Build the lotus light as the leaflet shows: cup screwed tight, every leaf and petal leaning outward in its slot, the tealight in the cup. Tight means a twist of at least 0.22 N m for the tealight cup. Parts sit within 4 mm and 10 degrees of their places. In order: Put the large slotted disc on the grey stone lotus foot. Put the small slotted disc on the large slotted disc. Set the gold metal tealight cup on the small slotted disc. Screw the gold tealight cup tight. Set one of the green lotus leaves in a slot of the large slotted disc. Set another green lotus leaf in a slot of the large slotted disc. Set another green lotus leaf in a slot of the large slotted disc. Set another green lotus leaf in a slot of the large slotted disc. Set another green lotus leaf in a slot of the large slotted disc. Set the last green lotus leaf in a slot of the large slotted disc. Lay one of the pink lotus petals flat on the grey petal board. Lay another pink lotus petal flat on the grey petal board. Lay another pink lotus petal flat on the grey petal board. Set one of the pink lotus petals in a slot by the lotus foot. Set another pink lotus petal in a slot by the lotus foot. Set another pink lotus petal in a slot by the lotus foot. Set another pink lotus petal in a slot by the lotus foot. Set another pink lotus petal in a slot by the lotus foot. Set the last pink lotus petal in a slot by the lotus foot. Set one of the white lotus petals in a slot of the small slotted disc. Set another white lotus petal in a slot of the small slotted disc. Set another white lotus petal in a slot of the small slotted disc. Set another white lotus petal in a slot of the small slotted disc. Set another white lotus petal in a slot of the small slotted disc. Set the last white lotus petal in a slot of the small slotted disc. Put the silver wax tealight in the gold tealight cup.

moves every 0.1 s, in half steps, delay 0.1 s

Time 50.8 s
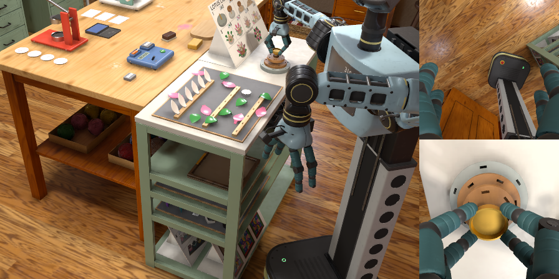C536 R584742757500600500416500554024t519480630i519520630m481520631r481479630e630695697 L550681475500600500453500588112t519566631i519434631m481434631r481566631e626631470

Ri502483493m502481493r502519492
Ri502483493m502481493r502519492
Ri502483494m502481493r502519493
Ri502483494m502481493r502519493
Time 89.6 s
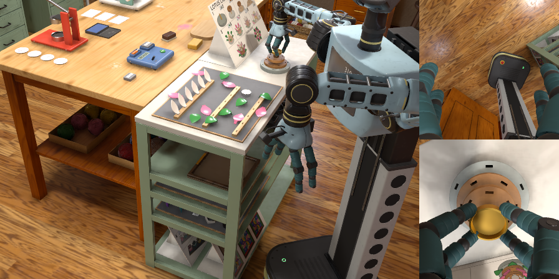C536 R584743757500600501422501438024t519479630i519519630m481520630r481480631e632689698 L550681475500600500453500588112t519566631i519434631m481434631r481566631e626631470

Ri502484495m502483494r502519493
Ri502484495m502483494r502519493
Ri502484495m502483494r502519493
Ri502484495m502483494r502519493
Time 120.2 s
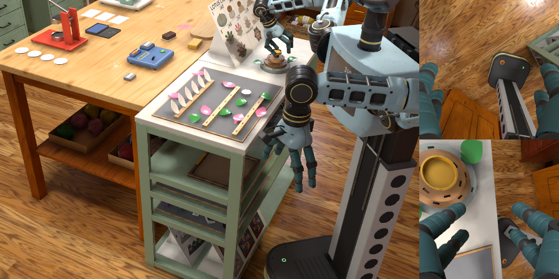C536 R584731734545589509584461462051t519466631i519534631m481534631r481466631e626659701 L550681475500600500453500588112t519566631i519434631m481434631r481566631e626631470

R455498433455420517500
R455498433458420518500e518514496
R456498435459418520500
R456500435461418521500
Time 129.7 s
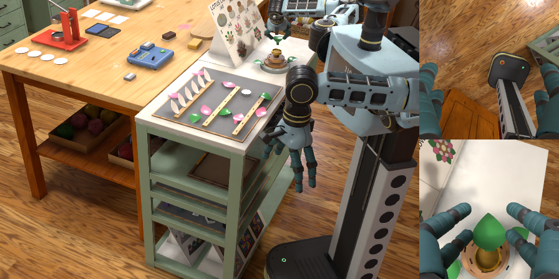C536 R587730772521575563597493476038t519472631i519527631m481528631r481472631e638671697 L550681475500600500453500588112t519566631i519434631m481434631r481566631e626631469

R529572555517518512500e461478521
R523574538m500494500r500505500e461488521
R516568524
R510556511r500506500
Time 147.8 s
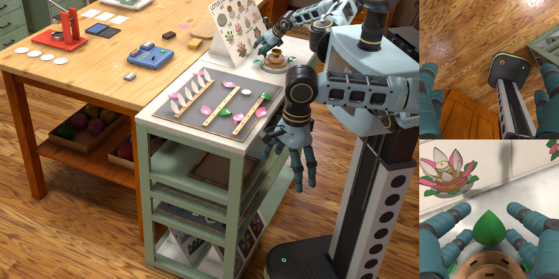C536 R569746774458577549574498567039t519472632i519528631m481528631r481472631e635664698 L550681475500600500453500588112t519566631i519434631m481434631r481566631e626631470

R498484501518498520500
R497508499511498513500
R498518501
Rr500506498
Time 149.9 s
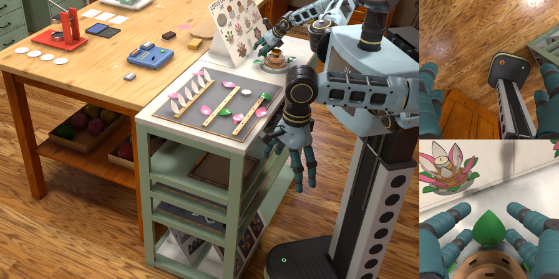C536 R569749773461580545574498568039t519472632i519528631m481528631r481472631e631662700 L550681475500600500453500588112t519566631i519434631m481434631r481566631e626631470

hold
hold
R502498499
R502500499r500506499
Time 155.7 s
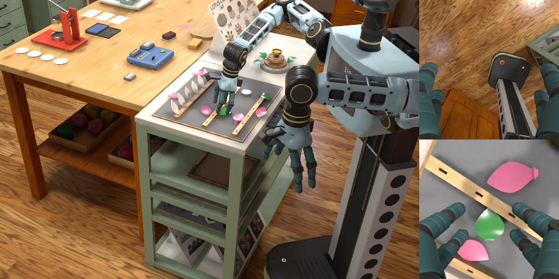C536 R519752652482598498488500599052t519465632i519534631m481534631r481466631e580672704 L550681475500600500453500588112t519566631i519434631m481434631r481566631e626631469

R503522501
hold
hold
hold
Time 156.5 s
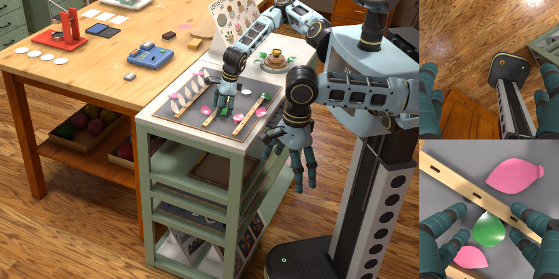C536 R519754653482598499488499599044t519469632i519530631m481533631r481469631e580673704 L550681475500600500453500588112t519566631i519434631m481434631r481566631e626631469

Rt500502500m500498500r500502500
Rt500505499i500493499m500492499r500507499
Rt500501500i500499500m500495500r500501500
Rm500494500
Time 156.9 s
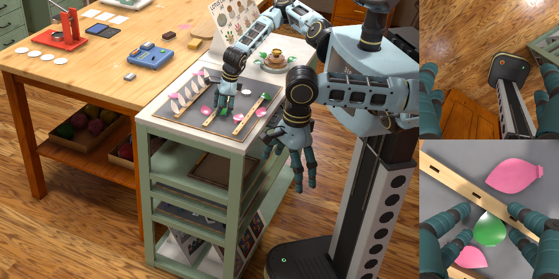C536 R519755653482598499488499599036t519473631i519526631m481530631r481473631e580673704 L550681475500600500453500588112t519566631i519434631m481434631r481566631e626631470

Rt500498500
R502500499
Rm500497500
Rm500497500
hold
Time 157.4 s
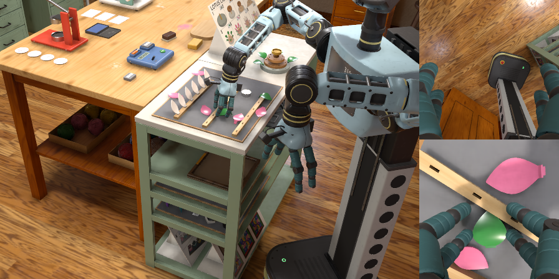C536 R519755652482598498488500599039t519472631i519527631m481528631r481471631e580673704 L550681475500600500453500588112t519566631i519434631m481434631r481566631e626631470

R502498499m500497500
R503494501
R503486501m500496500
R503480501501498502500r500502499
R503472501
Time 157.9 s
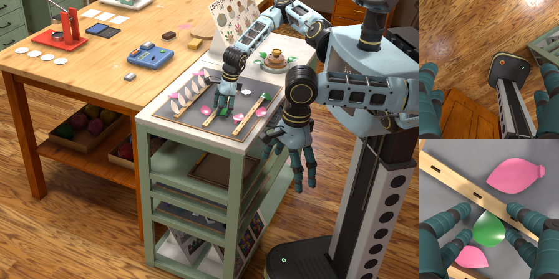C536 R519754652482598498487500599039t519472631i519527631m481527631r481471631e580673704 L550681475500600500453500588112t519566631i519434631m481434631r481566631e626631470

R502466499r500503499
R502464499500500500500
R502466499r500504500
R503476501m500498499
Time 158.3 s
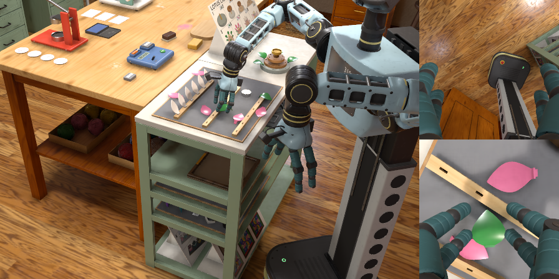C536 R519748652482598498487500599039t519472631i519527631m481527632r481471631e581670705 L550681475500600500453500588112t519566631i519434631m481434631r481566631e626631469

hold
Rr500504499
R502496499r500504499
hold
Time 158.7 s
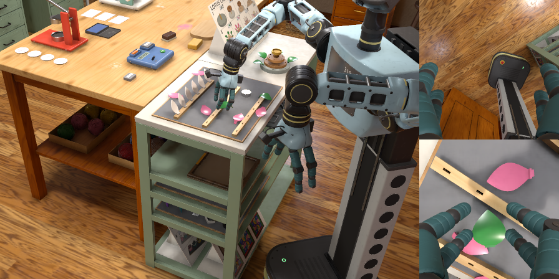C536 R519747652482598498487500599039t519472631i519527631m481528631r481472631e582670705 L550681475500600500453500588112t519566631i519434631m481434631r481566631e626631469

R502498499
hold
R504498503500502500500
R512490512497508499500m500496499
R524480526494516496500
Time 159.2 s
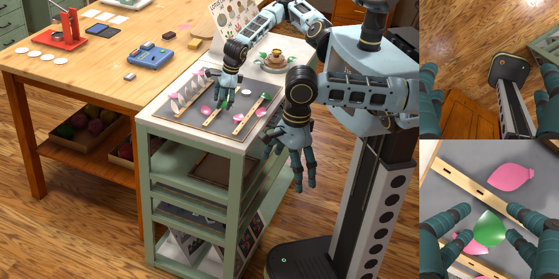C536 R520746653482598498488500599039t519472631i519527631m481528631r481472631e582669705 L550681475500600500453500588112t519566631i519434631m481434631r481566631e626631470

R540480543490532494500r500504500
R554486556487548491500e563440506
R561492566484562485500
R562496570481572483500
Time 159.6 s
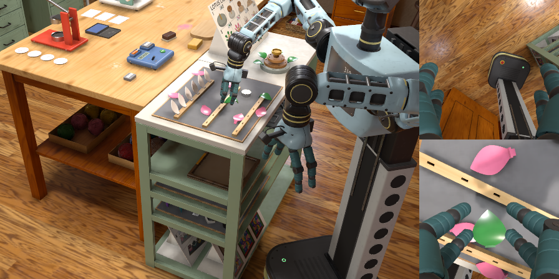C536 R527744661485599495511506599039t519472631i519527631m481528631r481472631e591660706 L550681475500600500453500588112t519566631i519434631m481434631r481566631e626631469

R562496570482578480500
R561496568482582480500r500504499
R560496565483584477500
R556496562484584476500
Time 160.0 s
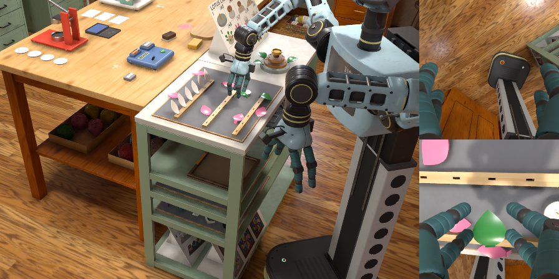C536 R537743671492599489553513584039t519472631i519527631m481528631r481472631e602651704 L550681475500600500453500588112t519566631i519434631m481434631r481566631e626631469

R555496560487586473500
R553496559489586472500
R553498559490586469500r500504499e529482491
R550498558492586470500e524486491
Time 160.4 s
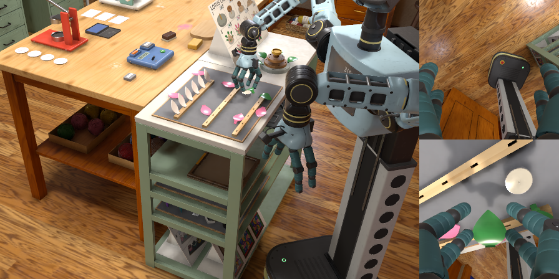C536 R546743681500599483587508548039t519472631i519527631m481528631r481472631e608646702 L550681475500600500453500588112t519566631i519434631m481434631r481566631e626631469

R551498555493586468500m500496500
R550498554495586467500
R550496554497586466500
R548498555498586463500m500495499r500504499
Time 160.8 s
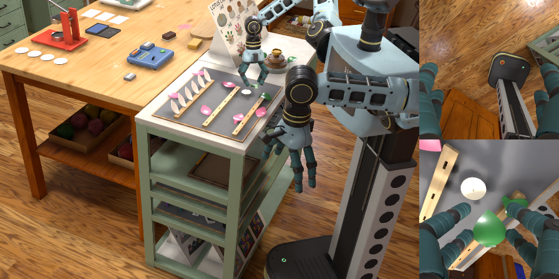C536 R554743689508597477600492501039t519472631i519527631m481528631r481472631e610644701 L550681475500600500453500588112t519566631i519434631m481434631r481566631e626631470

R548498555500586462500
R548498555502586462500
R550498554503584461500
R550496554507582459500r500505499e488492497
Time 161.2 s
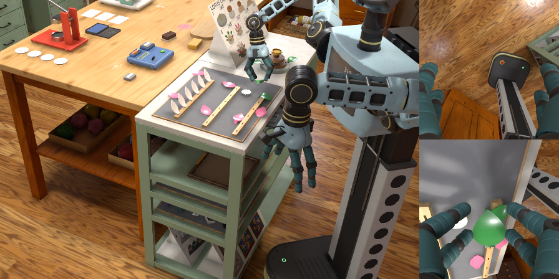C536 R561742698516594471585472456039t519472631i519527631m481528631r481472631e609641700 L550681475500600500453500588112t519566631i519434631m481434631r481566631e626631470

R550498554508582456500
R550498554510582455500
R550498554510580455500
R551498555512578455500
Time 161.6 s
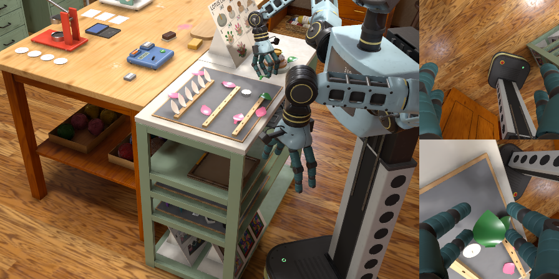C536 R569742707524591465547458423039t519472631i519527631m481528631r481472631e606641699 L550681475500600500453500588112t519566631i519434631m481434631r481566631e626631470

R551498555513576454500
R552498557517576452500
R554498558519576451500
R555496560519574451500
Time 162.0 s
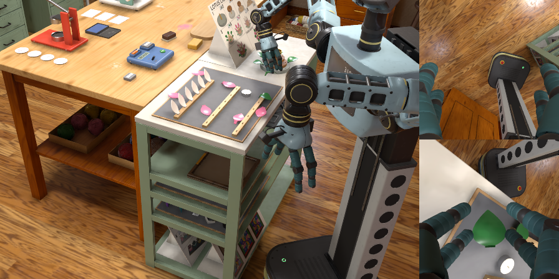C536 R578742716531586460499458409039t519472631i519527631m481528631r481472631e601641700 L550681475500600500453500588112t519566631i519434631m481434631r481566631e626631470

R558498561521572450500
R559498563521568450500e473530513
R562498564521564450500
R560498565521560452500
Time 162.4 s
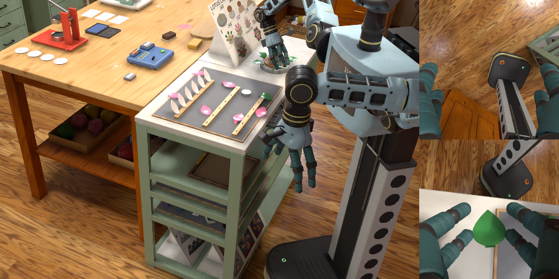C536 R587741726537581455453474415039t519472631i519527631m481528631r481472631e596646702 L550681475500600500453500588112t519566631i519434631m481434631r481566631e626631470

R559498563520552457500
R557498559519546462500
R552502553517536470500
R547508546513526476500
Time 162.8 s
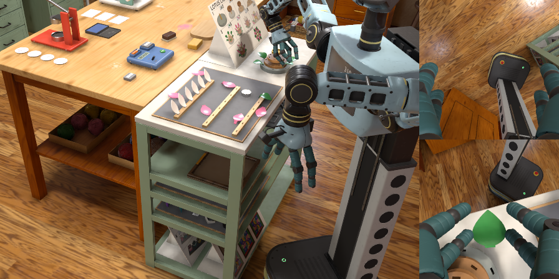C536 R596741735542577452428496431039t519472631i519527631m481528631r481472631e592653704 L550681475500600500453500588112t519566631i519434631m481434631r481566631e626631469

R531520532508516485500
R519530517r500506499
R510526506
hold
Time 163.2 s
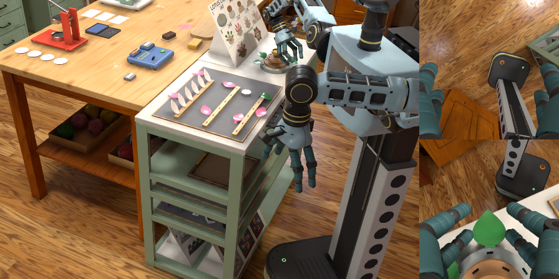C536 R600745740544575451423503436039t519472631i519527631m481528631r481472631e590660706 L550681475500600500453500588112t519566631i519434631m481434631r481566631e626631469

hold
hold
R502500499
R502500499m500495499
R497500504
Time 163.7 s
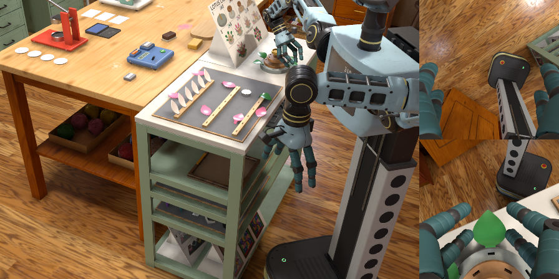C536 R600746740544575451423503436039t519472631i519527631m481528631r481472631e590661706 L550681475500600500453500588112t519566631i519434631m481434631r481566631e626631470

R490500511500498500500
R485502516
R490508511
R496510506
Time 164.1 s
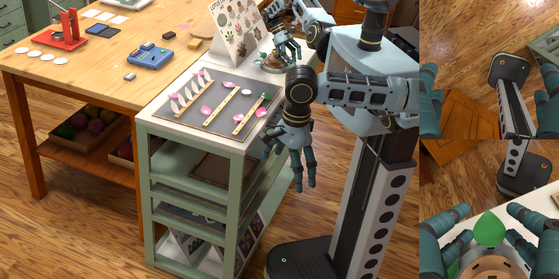C536 R598746742544575451424503435039t519472631i519527631m481528631r481472631e589664706 L550681475500600500453500588112t519566631i519434631m481434631r481566631e626631469

R501512502
R502510499
R502512499
Rr500505500
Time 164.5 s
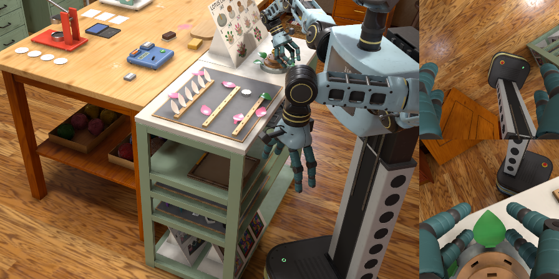C536 R598748742544575451424503435039t519472631i519527631m481528631r481472631e588666706 L550681475500600500453500588112t519566631i519434631m481434631r481566631e626631469

R502506499
R502502499
hold
hold
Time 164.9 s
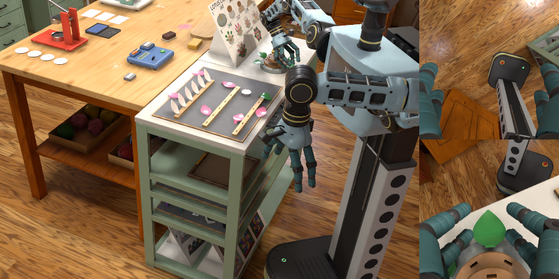C536 R598749742544575451424503435039t519472631i519527631m481528631r481472632e588667706 L550681475500600500453500588112t519566631i519434631m481434631r481566631e626631470

Rm500494499r500505499
hold
R502502499
R502506499r500506498
R502508499
R502508499
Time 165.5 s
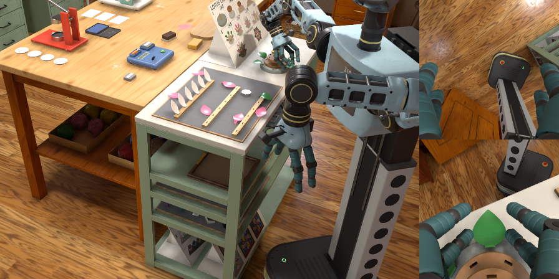C536 R598750742544575451424503435039t519472631i519527631m481528631r481472631e588668706 L550681475500600500453500588112t519566631i519434631m481434631r481566631e626631470

hold
Rt500496500i500505500m500499499r500501499
Rm500500499r500500499
Rm500501499r500499499
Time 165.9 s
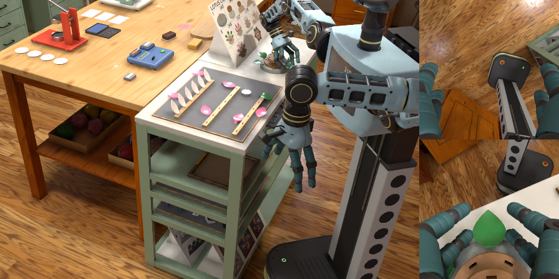C536 R598751742544575451424503435044t519469631i519530631m481528631r481472631e588668706 L550681475500600500453500588112t519566631i519434631m481434631r481566631e626631470

Rm500501499r500499499
Rm500502500r500498500
Rm500502500
Rm500503501r500497501
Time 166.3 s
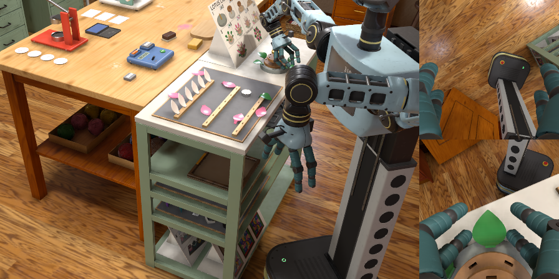C536 R598751742544575451424503435047t519468631i519532631m481530630r481470630e588668706 L550681475500600500453500588112t519566631i519434631m481434631r481566631e626631470

hold
hold
R503472496
R499450489501498502500t500495500i500505500m500505500r500495500
R485446460503494507500
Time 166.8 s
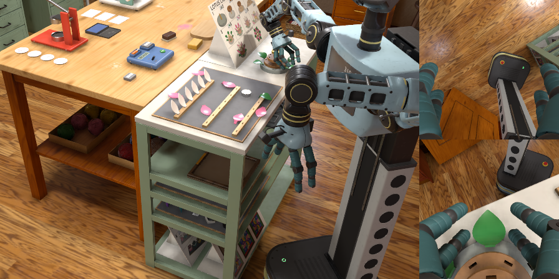C536 R598748742544575452424503435049t519467631i519533631m481533631r481467631e588665706 L549681475500600500453500588112t519566631i519434631m481434631r481566631e626631470

R471458425504486513500
R456472395508478521500t500498500
R447480379510470526500e542376458
R444484374515462531500
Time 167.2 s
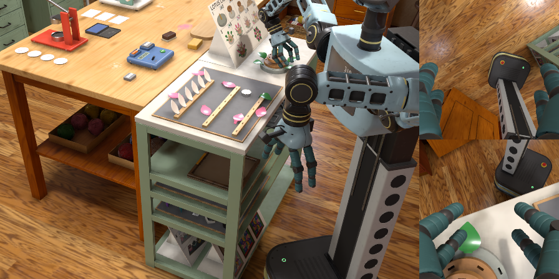C536 R592743729542581460431500428057t519463631i519537631m481537631r481464631e593645702 L550681475500600500453500588112t519566631i519434631m481434631r481566631e626631470

R446486373517458532500
R447488375517456532500
R449490376518456529500
R451490379517458525500
